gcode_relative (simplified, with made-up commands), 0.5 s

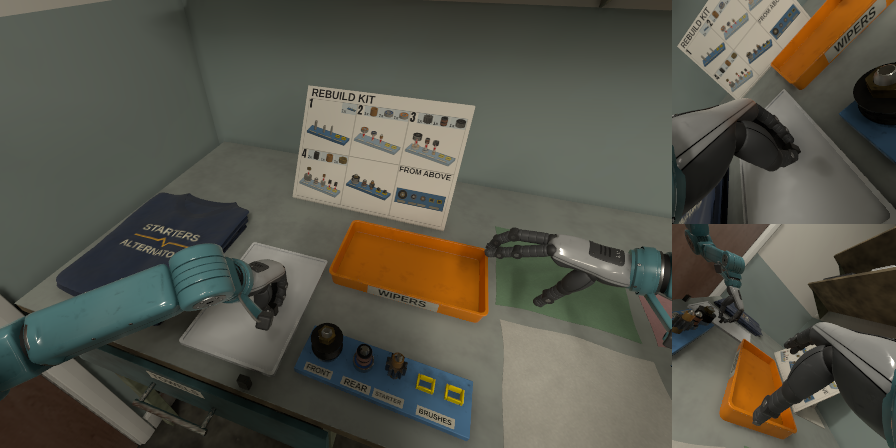R 574 -133 139, 12 56 -82, 18 80 57, 96, tips 15 -12 123, 21 106 124, 4 106 125. L 447 263 32, 0 1 -100, -100 2 0, 11, tips 15 -35 124, 21 -60 126, 4 -60 125. Base. Head 20 41. Camera 157 29 545, 71 26 -66, 34 -94 0

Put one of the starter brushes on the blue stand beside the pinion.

T2 G91 G1 X0.0 Y0.0 Z0.0 A0.0 B0.0 C0.0 S0.0
T2 M100 (thumb) 1.1 -7.3 -2.3
T2 M100 (index) -0.9 5.5 -1.8
T2 M100 (middle) -0.1 1.5 -0.4
